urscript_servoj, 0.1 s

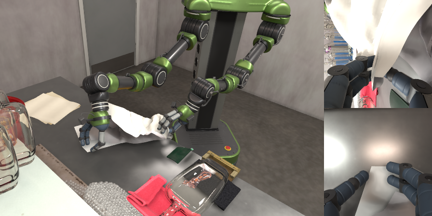R joints 44 59 50 33 -87 87, 663 -724 780, 19 -36 -91, -71 -69 12, 27, tips 0 -23 145, 12 21 147, -12 21 147. L joints -48 57 49 7 -76 -14, 625 -443 820, 45 -83 -34, -16 29 -94, 0, tips 0 8 144, 12 -5 145, -12 -2 145. Torso joints 336. Camera 1350 -570 1403, -83 13 -55, 11 99 7
servoj([0.7672, 1.0330, 0.8731, 0.5741, -1.5238, 1.5175]) # right
rq_move(201) # right
set_thumb([0.000, -0.023, 0.145]) # right
set_index([0.012, 0.021, 0.147]) # right
set_middle([-0.012, 0.021, 0.147]) # right
servoj([-0.8302, 0.9937, 0.8558, 0.1291, -1.3326, -0.2423]) # left
rq_move(255) # left
set_thumb([0.000, 0.008, 0.144]) # left
set_index([0.012, -0.005, 0.145]) # left
set_middle([-0.012, -0.002, 0.145]) # left
set_torso([0.336])

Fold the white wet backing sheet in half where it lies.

servoj([0.7646, 1.0327, 0.8592, 0.5694, -1.5151, 1.5131]) # right
rq_move(189) # right
set_thumb([0.000, -0.028, 0.147]) # right
servoj([-0.8301, 0.9964, 0.8503, 0.1293, -1.3304, -0.2427]) # left
set_thumb([0.000, -0.004, 0.138]) # left
set_index([0.012, 0.003, 0.141]) # left
set_middle([-0.012, 0.007, 0.141]) # left
